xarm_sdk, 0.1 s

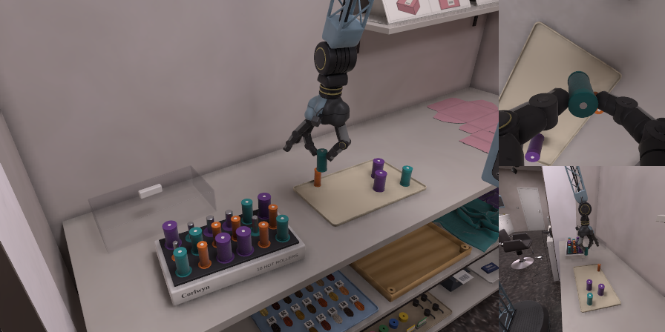R 714 -7 199, 7 3 -100, 90 43 7, 26, tips 0 -25 175, 30 99 175, 0 24 177, -30 99 175. Camera -17 663 750, 74 -43 -52, -53 -85 -5
arm.set_servo_cartesian([713.6, -7.3, 198.6, 175.8, 0.3, 115.2])
arm.set_gripper_position(143)
arm.move_thumb(0.0, -25.0, 175.1)
arm.move_index(30.3, 99.4, 174.9)
arm.move_middle(0.0, 24.0, 177.4)
arm.move_ring(-30.3, 99.4, 174.9)

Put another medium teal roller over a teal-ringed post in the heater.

arm.set_servo_cartesian([705.7, 47.8, 201.4, 175.8, -0.2, 116.1])
arm.set_gripper_position(61)
arm.move_thumb(0.0, -15.0, 171.7)
arm.move_index(30.3, 99.2, 175.1)
arm.move_middle(0.0, 7.1, 171.5)
arm.move_ring(-30.3, 99.2, 175.1)
